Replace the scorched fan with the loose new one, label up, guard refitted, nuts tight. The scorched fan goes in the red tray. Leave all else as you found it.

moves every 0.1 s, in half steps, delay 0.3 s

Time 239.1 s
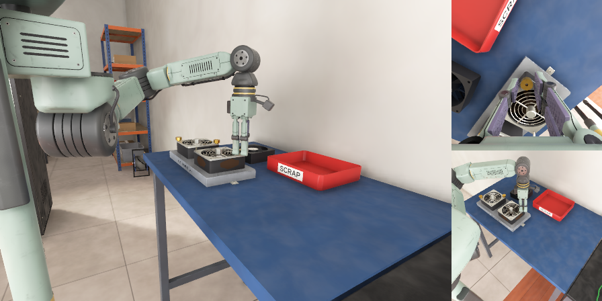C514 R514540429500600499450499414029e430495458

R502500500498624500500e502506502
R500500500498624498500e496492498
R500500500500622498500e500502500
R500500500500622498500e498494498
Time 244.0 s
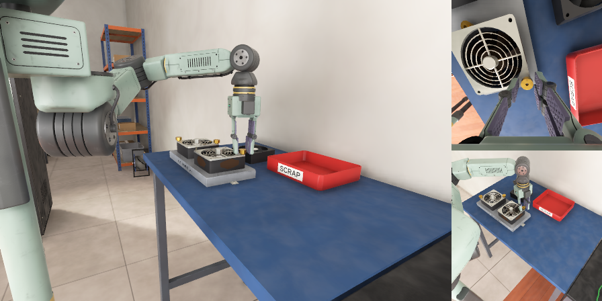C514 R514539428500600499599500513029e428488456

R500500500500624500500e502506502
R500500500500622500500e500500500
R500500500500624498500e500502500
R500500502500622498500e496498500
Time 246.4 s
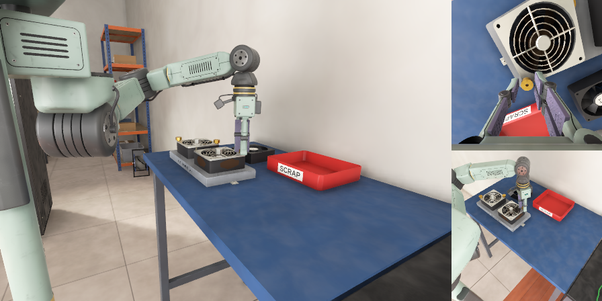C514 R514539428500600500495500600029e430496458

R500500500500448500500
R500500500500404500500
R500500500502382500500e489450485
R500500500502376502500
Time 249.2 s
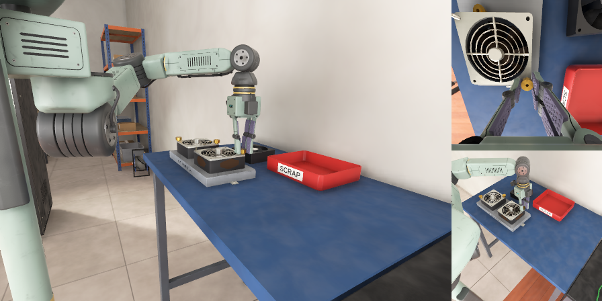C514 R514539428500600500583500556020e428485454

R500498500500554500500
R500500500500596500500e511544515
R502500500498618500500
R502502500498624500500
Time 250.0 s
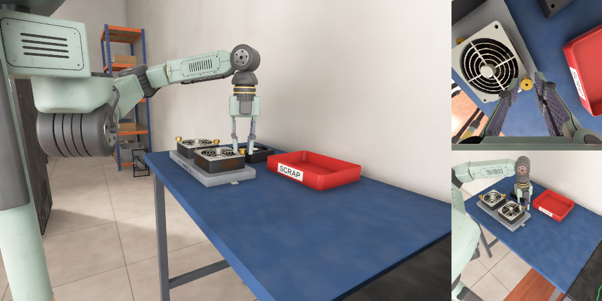C514 R514539428500600499600500491029e430494457

R500500502500622498500e496498500
R500500502498622500500e500500500
R500500500500624500500e500494498
R500500500500622500500e502502500
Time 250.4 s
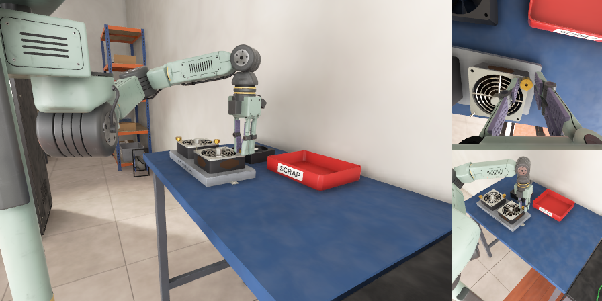C514 R514539428500600500556500417029e430494458

R500500500500624500500e500504502
R500500500498624500500e498504502
R500500500498622500500e500500500
R500500500500624500500e500498500
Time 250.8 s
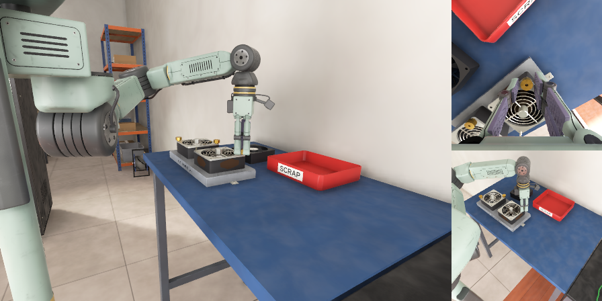C514 R514539428500600500471500404029e430494458

R500500500500624498500e500496498
R500500500500624498500e498500500
R500500500500622500500e500500500
R500500498500624500500e502496498
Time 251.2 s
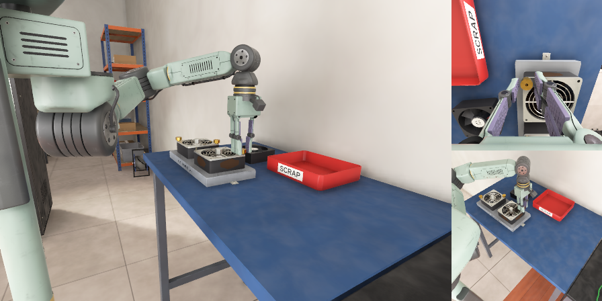C514 R514539428500600500407499462029e430495458

R500500498498624500500e506506501
R500500500498626500500e500500500
R500500502500624500500
R500500500500614500500
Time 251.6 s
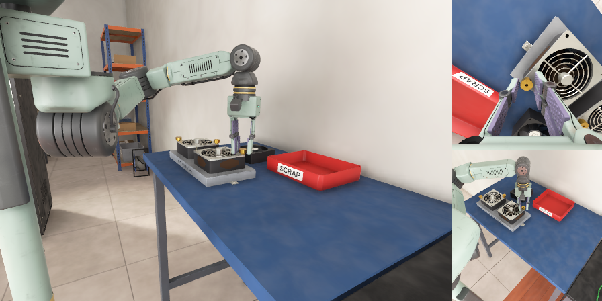C514 R514539428500600500412500548029e430494458

R500500498500574500500
R500500500500528500500
R500500500
hold
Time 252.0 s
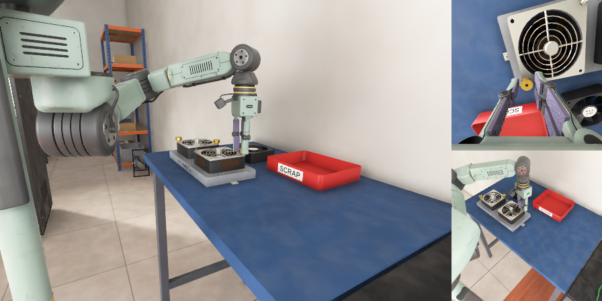C514 R514539428500600500482500598029e431498458

R500502500500498500484
R500502500500496500500
R500502500500488500500
R502500500500448500500e490476495
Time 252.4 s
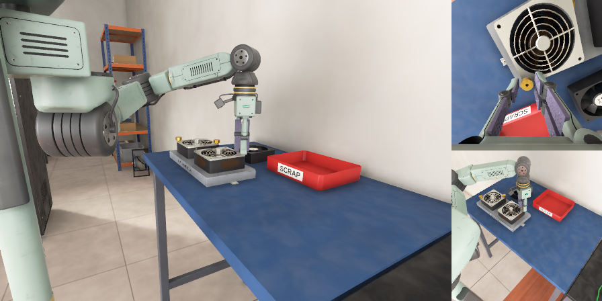C514 R514539428500600500495500600029e432499459

R502500500500404500500
R502500500500382500500
R500500500502376500490
R500500500502376500500
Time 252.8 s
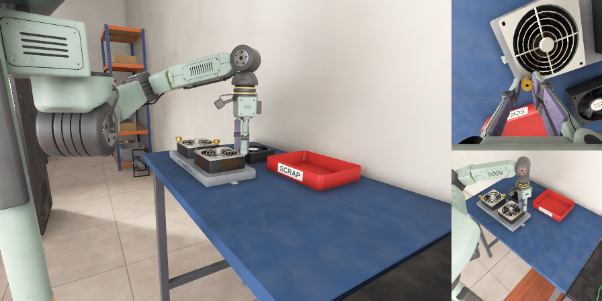C514 R514539428500600500478500598021e431497458

R500500500500378500500
R500500500500378500500e497478492
R500500500500376500500e500504502
R500500500500376502500e502504502
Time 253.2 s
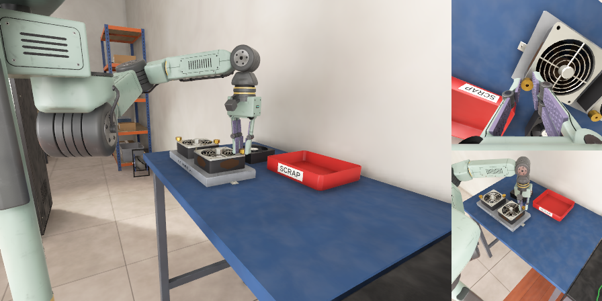C514 R514539428500600500411500546020e429488456

R500500500500376502500e504506502
R500500500500378500500e498496498
R500500500500378500500e500502500
R500500500500378500500e500498500
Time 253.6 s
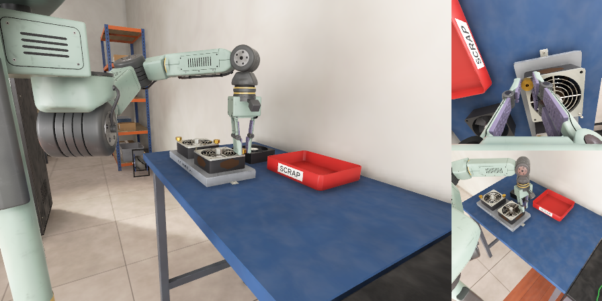C514 R514539428500600500408500460020e428486455

R500500500500374500500e502506502
R500500498500376500500e500494498
R500500498500376500500e500500500
R500500498500378500500e504502500
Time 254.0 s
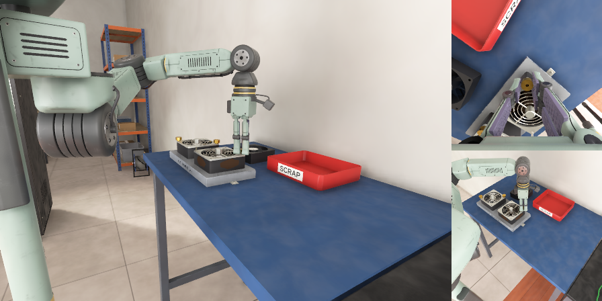C514 R514539429500600500473500404020e428486455

R500500498500378500500e502502500
R500500498500376500500e500500500
R500500498498378500500e500496498
R502500498500378500500e502504502
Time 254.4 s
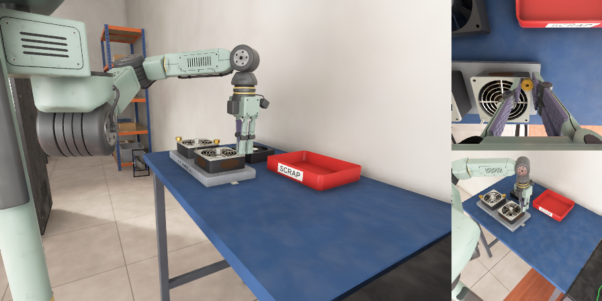C514 R514539429500600500558500419020e428486455

R502500498500378500500e502496498
R502500498500378500500e502500500
R502500500500386500500e500496498
R502500500498424500500
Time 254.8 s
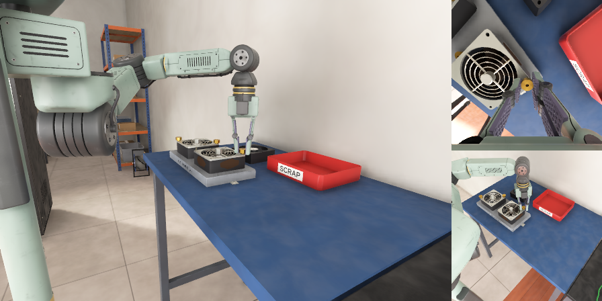C514 R514539428500600500600500495020e428486455

R502500500498472500510
R502500500500498500509
R502500500500512500500
R500498500500552500500
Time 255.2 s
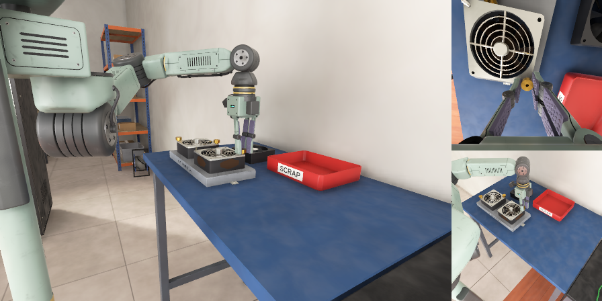C514 R514539428500600500576500565020e428485454

R500498500500596500500
R500500500500620500500e512550517
R500502500500624500500
R500502500500624500500e503524508
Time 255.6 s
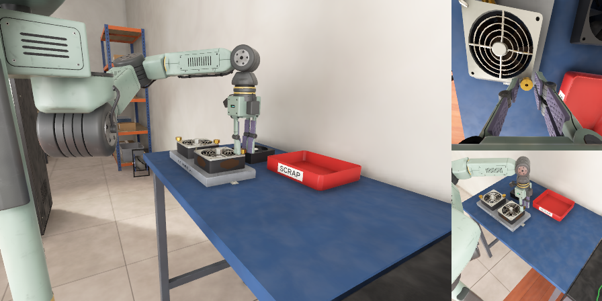C514 R514539428500600500584500554029e428486455

R500500500500622500500e502506502
R500498500500622500500e502506502
R500500500500622500500e498504502
R500500502500624500500e498498500
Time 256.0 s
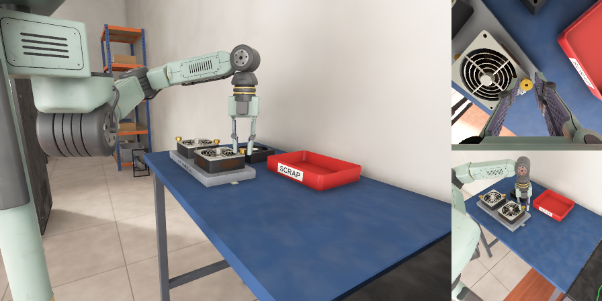C514 R514539428500600500595500469029e430494458

R500500500500622500500e498496500
R500500500500624500500e498498500
R500500500500622500500e498498500
R500500500498620500500e502508502
